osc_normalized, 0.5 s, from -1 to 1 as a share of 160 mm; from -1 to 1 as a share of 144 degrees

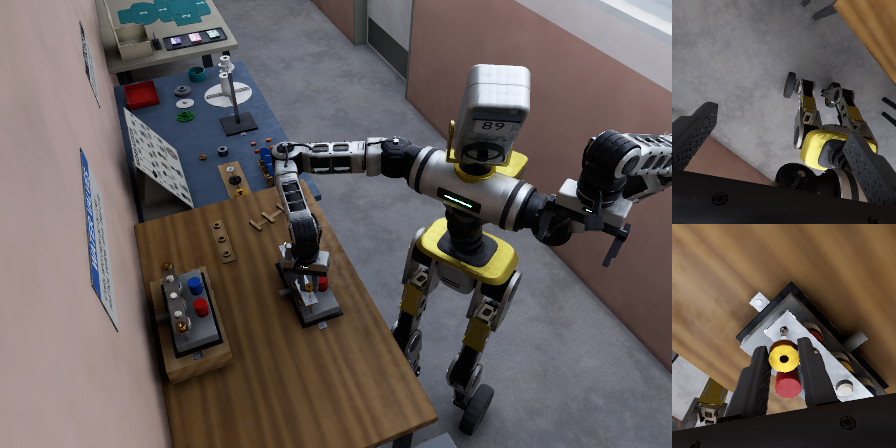R 413 -252 1008, 0 0 -100, 46 -89 0, 25. L 273 296 1380, 0 0 -100, 0 -100 0, 110. Base. Camera 1062 353 2097, -56 -44 -70, -59 80 -3

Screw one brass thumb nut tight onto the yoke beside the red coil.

[0.000, 0.001, -0.236, 0.000, 0.001, -0.010, 0.70, 0.000, 0.000, 0.000, 0.000, 0.000, 0.000, -1.00, 0.000, 0.000, 0.000]
